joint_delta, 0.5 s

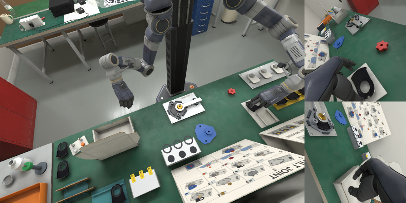R joints 93 25 -25 110 51 -106 -73, 301 -503 141, 14 -31 -94, 91 42 0, 10, tips 15 29 125, 15 64 125, 6 44 75, -10 40 66, -21 39 59. L joints 40 65 -80 60 98 -79 -80, 529 181 50, -1 3 -100, 8 100 3, 96, tips 15 12 123, 24 -106 124, 6 -96 126, -10 -40 66, -22 -39 60. Torso joints 582. Base. Camera 722 -434 778, -51 9 -85, 34 93 -11

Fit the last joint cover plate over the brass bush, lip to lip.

R500500500500500500500501t500500500i500500500m500500500r500500501l500500500 L498488498492492510494500t500499501i500501500m500490499r500499499l500500500
